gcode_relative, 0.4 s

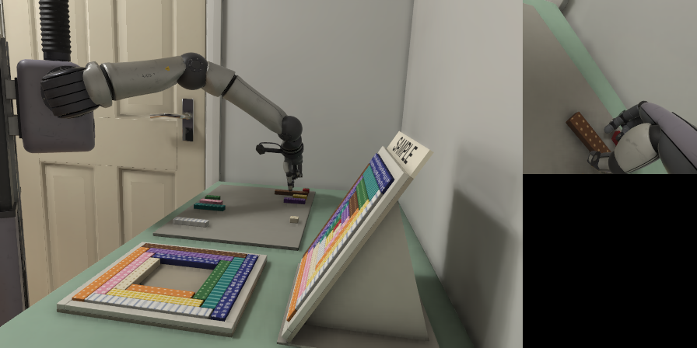R 657 -149 37, 6 -6 -100, 62 78 -1, 19, tips 13 17 104, 13 61 106, 5 36 62, -8 34 55. Base. Camera 18 -1165 302, 46 87 -19, 89 -46 3

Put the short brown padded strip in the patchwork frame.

G91 G1 X0.4 Y0.0 Z-10.8 A0.0 B0.0 C0.0 S10.4
M100 (thumb) -0.1 5.1 0.0
M100 (index) 0.0 -6.0 0.0
